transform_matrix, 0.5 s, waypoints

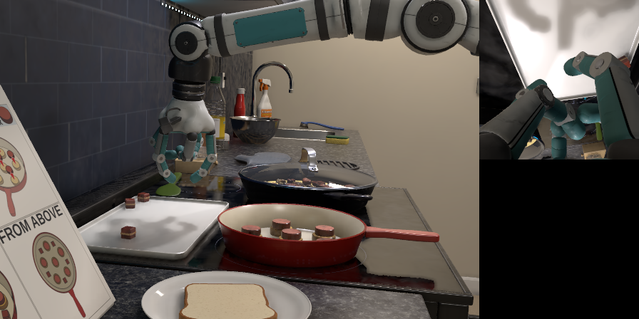R 834 -86 91, 9 -15 -99, 48 -86 17, 39, tips 0 28 100, 22 -7 146, 16 22 108, -16 22 108, -21 -7 147. Base. Camera 562 963 282, 15 -98 -15, -99 -16 4
matrix: 0.872 0.481 0.086 0.834 0.489 -0.860 -0.145 -0.086 0.004 0.169 -0.986 0.091; gripper: 0.039; thumb: 0.000 0.028 0.100; index: 0.022 -0.007 0.146; middle: 0.016 0.022 0.108; ring: -0.016 0.022 0.108; little: -0.021 -0.007 0.147
base: 0.000 0.000 0.000

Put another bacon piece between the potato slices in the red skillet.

matrix: 0.519 0.753 0.405 0.888 0.855 -0.458 -0.245 -0.145 0.001 0.473 -0.881 0.086; index: 0.021 -0.007 0.147
